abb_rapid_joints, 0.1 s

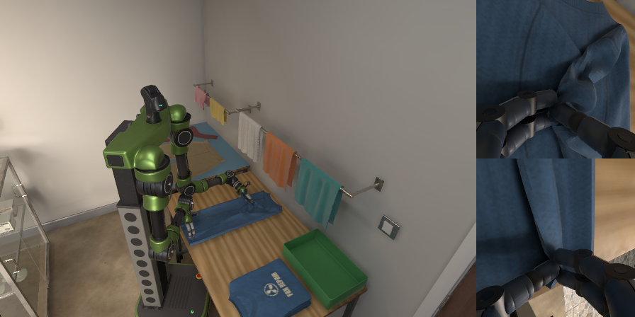R joints -83 -12 110 5 -91 142, 146 31 27, 27 -44 -86, 45 -73 52, 0, tips 0 -5 141, 12 7 144, -12 7 144. L joints 41 -5 89 74 -79 63, 506 357 31, 61 -16 -78, 43 -76 49, 0, tips 0 5 141, 12 -7 144, -12 -8 144. Torso joints 657. Base. Camera 461 -1145 1349, -3 84 -54, 100 5 3
T_ROB_R: MoveAbsJ [-83.1,-12.4,110.3,5.4,-91.1,141.9], vmax, fine, tool0;
T_ROB_R: g_MoveTo 0.0;
T_ROB_R: Set_thumb [0.0,-5.3,141.2];
T_ROB_R: Set_index [11.5,6.8,144.3];
T_ROB_R: Set_middle [-11.5,6.9,144.3];
T_ROB_L: MoveAbsJ [40.9,-4.7,89.0,74.4,-79.3,63.1], vmax, fine, tool0;
T_ROB_L: g_MoveTo 0.0;
T_ROB_L: Set_thumb [0.0,5.3,140.8];
T_ROB_L: Set_index [11.5,-7.3,144.0];
T_ROB_L: Set_middle [-11.5,-7.5,144.1];
Set_torso [657.2];
Set_base [0.0,0.0,0.0];

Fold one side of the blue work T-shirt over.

T_ROB_R: MoveAbsJ [-83.0,-13.0,111.8,6.7,-90.1,141.4], vmax, fine, tool0;
T_ROB_R: g_MoveTo 22.9;
T_ROB_R: Set_thumb [0.0,-23.3,146.2];
T_ROB_R: Set_index [11.5,21.8,147.3];
T_ROB_R: Set_middle [-11.5,21.9,147.3];
T_ROB_L: MoveAbsJ [40.7,-4.5,91.2,70.9,-80.0,65.5], vmax, fine, tool0;
T_ROB_L: g_MoveTo 23.2;
T_ROB_L: Set_thumb [0.0,23.3,145.8];
T_ROB_L: Set_index [11.5,-21.3,147.0];
T_ROB_L: Set_middle [-11.5,-21.5,147.1];
Set_base [0.1,0.0,0.0];
